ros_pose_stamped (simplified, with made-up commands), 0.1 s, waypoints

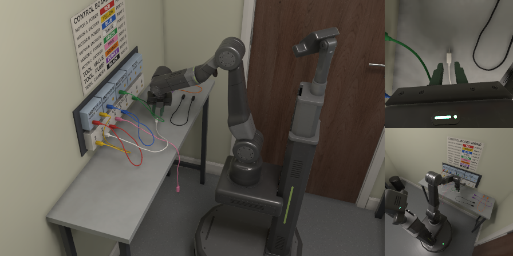R 516 -98 60, 18 -11 -98, -91 -39 -12, 25. Base. Camera -84 1382 1177, 22 -77 -60, -96 -29 1
pose: {position: {x: 0.5159, y: -0.0983, z: 0.0603}, orientation: {x: -0.828, y: 0.551, z: -0.105, w: 0.004}}
gripper: {position: 0.0250}
base: {forward: 0.0000, left: 0.0000, turn_left: 0.000}

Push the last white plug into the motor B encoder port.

pose: {position: {x: 0.5207, y: -0.1015, z: 0.0309}, orientation: {x: -0.828, y: 0.551, z: -0.105, w: 0.004}}
base: {forward: 0.0001, left: 0.0002, turn_left: 0.000}
